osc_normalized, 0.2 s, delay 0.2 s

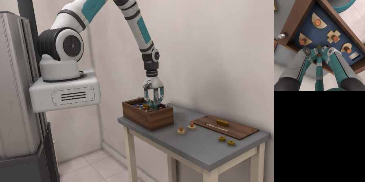R 450 331 91, 0 0 -100, -9 100 0, 10, tips 0 -14 148, 13 -4 148, 8 10 147, -7 10 148, -12 -4 147. Base. Camera 136 -840 463, 19 95 -24, 97 -21 -8

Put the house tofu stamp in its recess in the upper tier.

[0.001, 0.000, 0.003, 0.000, 0.000, 0.000, 0.83, 0.000, -0.007, -0.001, 0.006, -0.003, -0.002, 0.011, 0.009, -0.002, -0.012, 0.009, -0.002, -0.006, -0.002, -0.002, 0.000, 0.000, 0.000]
